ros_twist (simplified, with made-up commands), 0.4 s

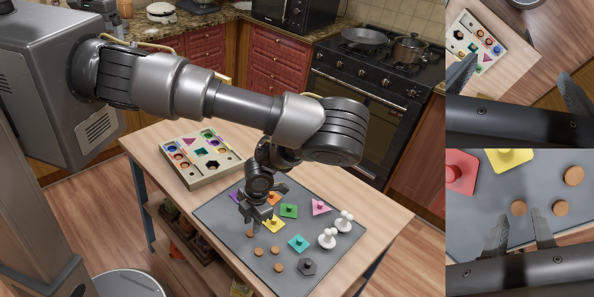R 223 -490 60, 0 0 -100, -59 -81 0, 32. L 315 15 490, 0 0 -100, 0 100 0, 110. Base. Camera -353 -615 832, 72 28 -64, 38 -92 2

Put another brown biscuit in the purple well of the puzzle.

right_twist: {linear: {x: 0.000, y: -0.001, z: -0.016}, angular: {x: 0.00, y: 0.00, z: 0.00}}
right_gripper: {position: 0.032}
left_twist: {linear: {x: 0.000, y: 0.000, z: 0.000}, angular: {x: 0.00, y: 0.00, z: 0.00}}
left_gripper: {position: 0.110}
cmd_vel: {linear: {x: 0.000, y: 0.000}, angular: {z: 0.000}}
